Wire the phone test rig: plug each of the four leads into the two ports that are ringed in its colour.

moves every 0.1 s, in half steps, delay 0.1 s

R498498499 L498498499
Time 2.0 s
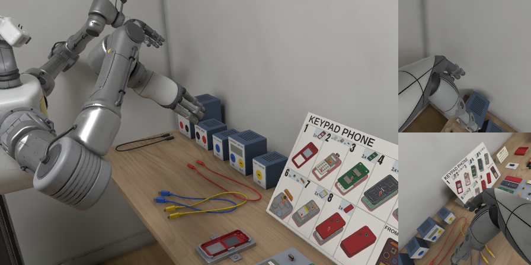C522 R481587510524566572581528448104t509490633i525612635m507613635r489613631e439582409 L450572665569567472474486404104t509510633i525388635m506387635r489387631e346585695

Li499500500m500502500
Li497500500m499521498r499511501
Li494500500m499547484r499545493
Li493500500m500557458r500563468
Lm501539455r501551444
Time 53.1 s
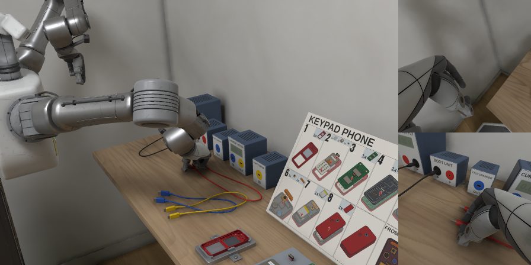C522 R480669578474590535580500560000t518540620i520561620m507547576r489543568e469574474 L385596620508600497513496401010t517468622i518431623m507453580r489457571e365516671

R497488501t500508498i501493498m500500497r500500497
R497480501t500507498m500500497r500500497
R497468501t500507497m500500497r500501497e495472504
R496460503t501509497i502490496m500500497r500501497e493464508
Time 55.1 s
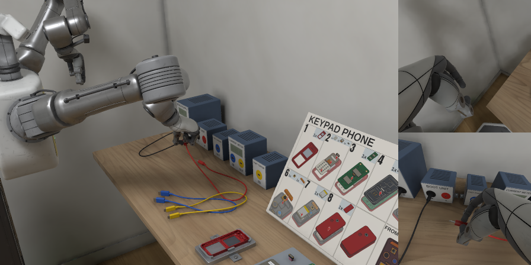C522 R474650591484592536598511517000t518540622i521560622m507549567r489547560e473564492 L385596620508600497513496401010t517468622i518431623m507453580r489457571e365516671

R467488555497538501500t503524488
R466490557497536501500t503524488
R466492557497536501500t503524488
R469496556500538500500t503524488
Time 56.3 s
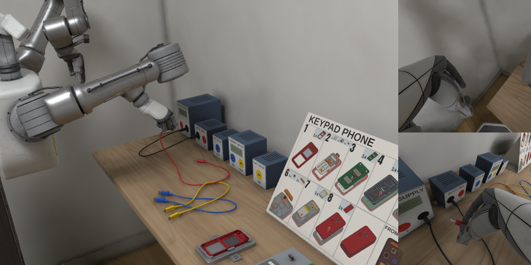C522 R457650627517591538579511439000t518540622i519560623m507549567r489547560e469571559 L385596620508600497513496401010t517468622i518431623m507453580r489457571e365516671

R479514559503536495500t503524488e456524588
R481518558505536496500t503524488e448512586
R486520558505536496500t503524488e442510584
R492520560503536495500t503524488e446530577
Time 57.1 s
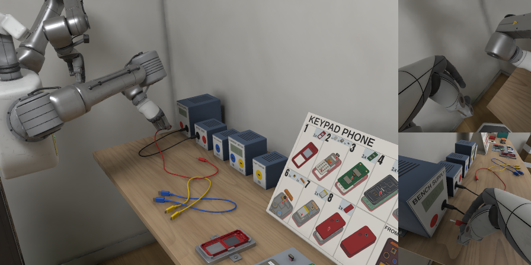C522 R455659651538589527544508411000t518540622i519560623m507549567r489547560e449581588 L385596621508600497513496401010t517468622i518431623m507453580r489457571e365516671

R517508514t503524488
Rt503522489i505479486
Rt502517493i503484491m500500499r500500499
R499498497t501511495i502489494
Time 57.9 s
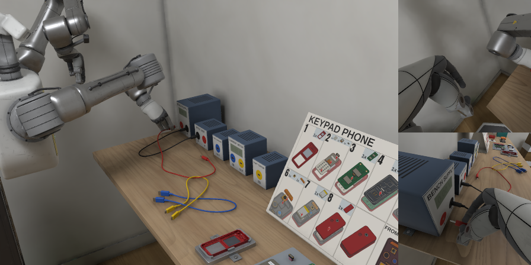C522 R458660653538588528545508411000t518540622i519561623m507549567r489547559e448583589 L385596620508600496513495401010t517468622i518431623m507453580r489457571e365516671

hold
hold
hold
R508496502494500506500
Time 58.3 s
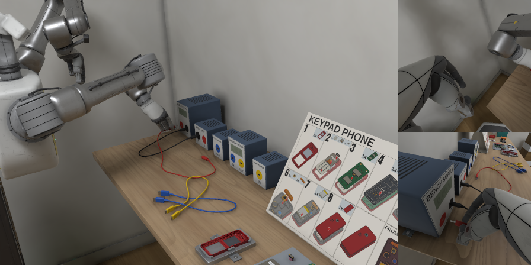C522 R458660652538588528545509411000t518540622i519561623m507549567r489547560e449583588 L385596620508600496513496401010t517468622i518431623m507453580r489457571e365516671

R516494509489498508500
R516496509490498506500
R512498507
R511498504
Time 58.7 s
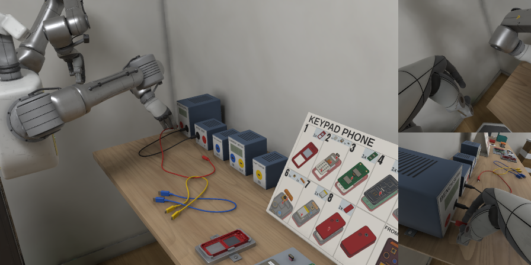C522 R461660654534591522545505411000t518540622i519561623m507549567r489547560e447584590 L385596621508600496513496401010t517468622i518431623m507453580r489457571e365516671

R511496504
hold
R503498499t501512495i502488493
Rt502515494i503486492
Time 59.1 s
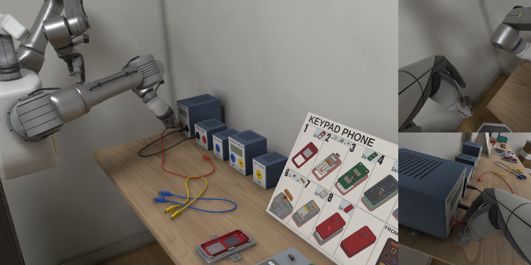C522 R462659655534591522545505411000t518540622i519561623m507549567r489547560e447584590 L385596620508600497512496401010t517468622i518431623m507453580r489457571e365516671

Rt502518492i503484490
Rt502520491i502481488
Rt502519491
R501498498t503522489i501478485
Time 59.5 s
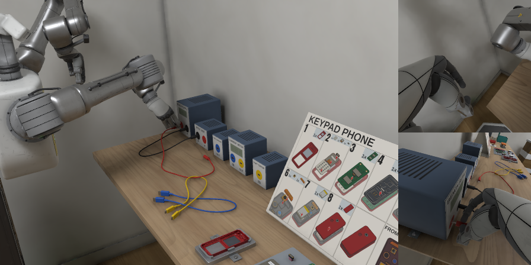C522 R463660655535591522545505411000t518540622i521561623m507549567r489547560e447584590 L385596620508600496512496401010t517468622i518431623m507453580r489457571e365516671

R506498501t503522489i502479486
R514498503t503516493i502484491
R519498503t503520490i503481488
R519498503t504524488i505479486
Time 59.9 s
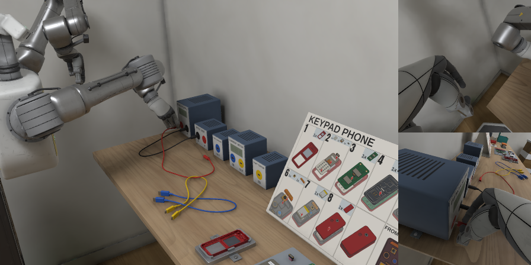C522 R464659656534591522545505411000t518540622i519561623m507549567r489547560e446584590 L385596620508600497513496401010t517468622i518431623m507453580r489457571e365516671

R515498502t504527486i506476483
R517498503t505530484i507473480
Rt505533481i507470476
Rt505534480i508470475
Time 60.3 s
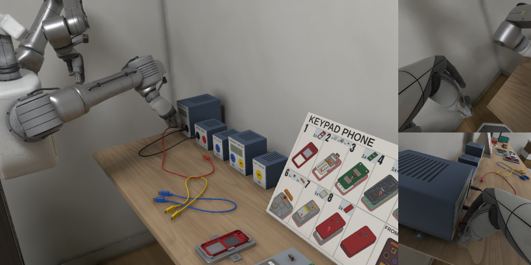C522 R465659657534591523545505411000t518540622i519561623m507549567r489547560e446584591 L385596620508600497513496401010t517468622i518431623m507453580r489457571e365516671

Rt505534480
Rt505534480
Rt505534480
Rt504530484i506473480
R505498496t502513495i503487493
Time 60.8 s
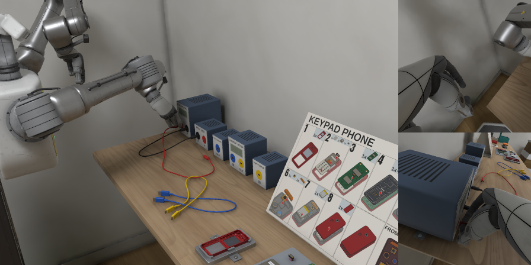C522 R466660657534591523546505411000t518540622i519561623m507549567r489547560e446584591 L385596620508600496513495401010t517468622i518431623m507453580r489457571e365516671

R499498497t500500499i500501500
Rt500499500
R497498496
R479500488t500499500i499501500
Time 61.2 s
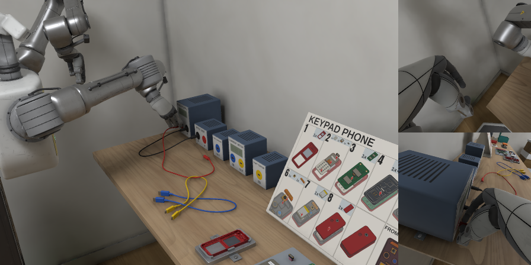C522 R466659657535591523545505411000t518539622i519561623m507549567r489547560e446584591 L385596620508600496512496401010t517468622i518431623m507453580r489457571e365516671

R460504478t500498500i500503500
R463504480t499496500i499505500
hold
Rm500499505r500498504
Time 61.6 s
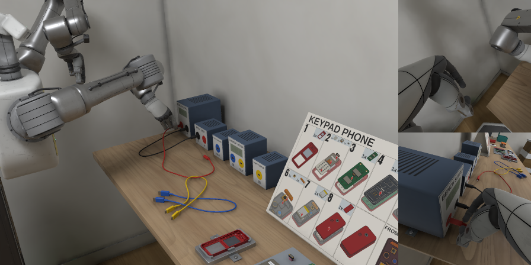C522 R460660654535591523545505411005t517536622i519566623m507549567r489547560e447584590 L385596620508600496512495401010t517468622i518431623m507453580r489457571e365516671

Rt500501500i500500501m500498513r500497511
R499498497t501505500i500497501
Ri501496501r500499506
Rt501505500i501495500
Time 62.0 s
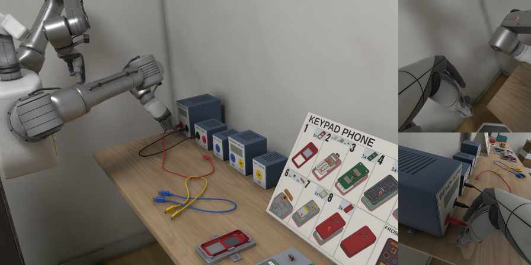C522 R460660654535591522545505411002t517537622i518565624m507546580r489544570e447584590 L385596620508600496513495401010t517468622i518431623m507453580r489457571e365516671

Rt501505500i501495500
Rt501505500i500495500
Rt501505500i500495500
Rt501511496i502489494m500500499r500500499
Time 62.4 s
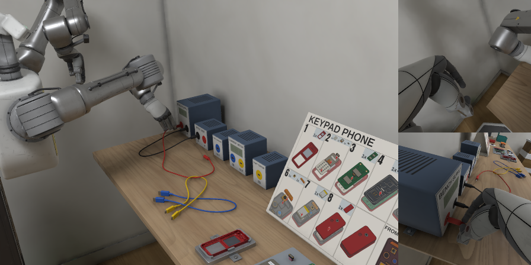C522 R460660654535591522545505411000t518542623i519561625m507547580r489543571e447584590 L385596620508600496513496401010t517468622i518431623m507453580r489457571e365516671

Rt503525487i505475484m500500497r500500497
Rt505536477i508466472m500500496
Rt505536477i508467472r500500497
R504498500t505536476m500500497r500500497
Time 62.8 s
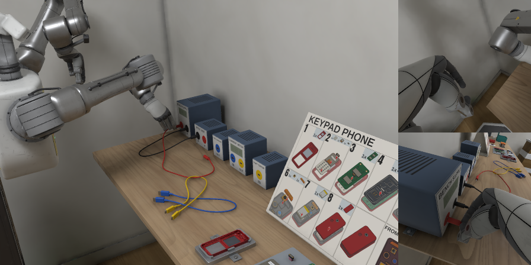C522 R460660654535591522545505411000t519544622i520558623m507547576r489543568e447584590 L385596620508600496513496401010t517468622i518431623m507453580r489457571e365516671

R511498501t505536477i508468474m500500497r500500497
R515498502t505535477m500500497r500500497
R519498503t505535477m500500497r500501497
R519498503t505536477m500500497r500501497
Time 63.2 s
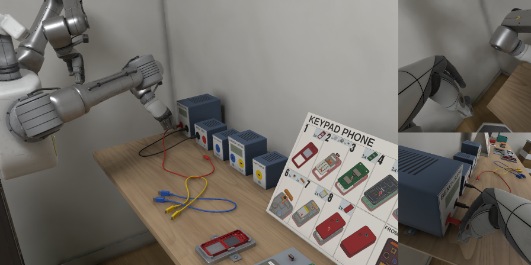C522 R460660654534591522545505411000t519544622i519558623m507547573r489544564e447584590 L385596620508600497513496401010t517468622i518431623m507453580r489457571e365516671

R519498503t505536477m500500497r500501497
R520500504t505536477m500500497r500501498
Rt505536477m500501498
Rt505536477m500501498r500502499
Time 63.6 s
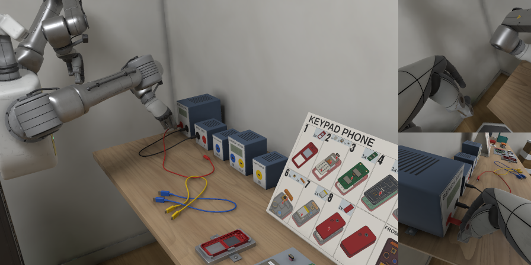C522 R460660654534591522546505411000t519544622i519558623m507548569r489546561e446584590 L385596620508600497512496401010t517468622i518431623m507453580r489457571e365516671

Rt505536477m500501499
Rt505536477
R512498500t505536477
R502498497500500500500t505536477
R497498496t505536477
Rt505535478
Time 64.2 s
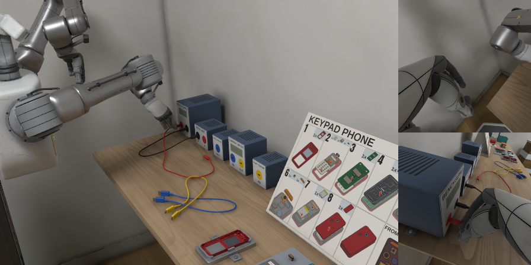C522 R460660654534591522546505411000t519544622i519558623m507548568r489547560e447584590 L385596621508600496513495401010t517468622i518431623m507453580r489457571e365516671

Rt503528483i506474481m499500502r500499502
Rt500509494i502491493m499499505r500497506
Rt498492499i499508500m500499509r500498507
Rt498488500i498512501m500500506r500499506
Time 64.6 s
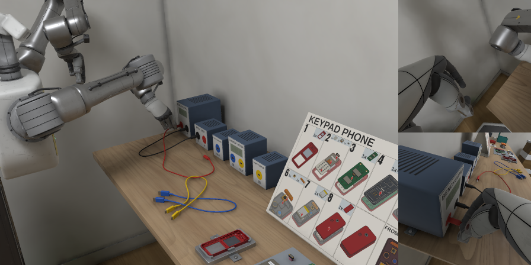C522 R460660654534591522546505411000t518543622i519559623m507547572r489544564e447584590 L385596620508600496512496401010t517468622i518431623m507453580r489457571e365516671

Rt498487501i498512502m500500503r500499506
Rt499493501i499506501m500500502
Rt500499500i500501500m500500502
Rm500500502
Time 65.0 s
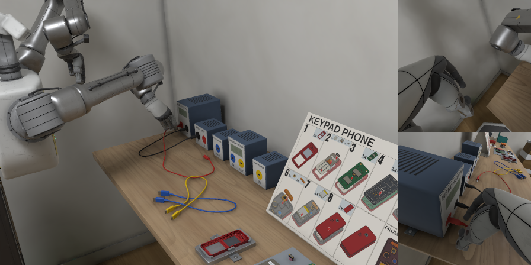C522 R460660654534591522545505411012t516531622i518571624m507547577r489543571e447584590 L385596620508600496513496401010t517468622i518431623m507453580r489457571e365516671

R494484494m500500502
R488468489t500499500i500501500m500500502
R489456483
R497452476
